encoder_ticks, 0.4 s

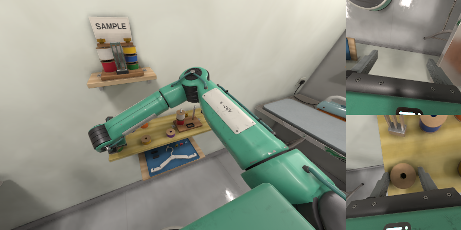R joints 102 2 -112 99 -113 72 103, 574 102 20, 50 1 -87, 1 -100 0, 63. L joints 1 87 23 130 103 -110 41, 365 438 175, 0 0 -100, 0 100 0, 110. Torso joints 587. Base. Head -21 38. Camera 135 -28 511, 73 -29 -62, -36 -93 0
3203,2071,778,3170,765,2862,3223,63,2054,3040,2309,3523,3222,800,2519,110,587,0,0,2048,1805,2483

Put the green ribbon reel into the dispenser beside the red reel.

3206,2074,780,3172,769,2864,3220,50,2054,3040,2309,3523,3222,800,2519,110,588,0,0,2048,1806,2483
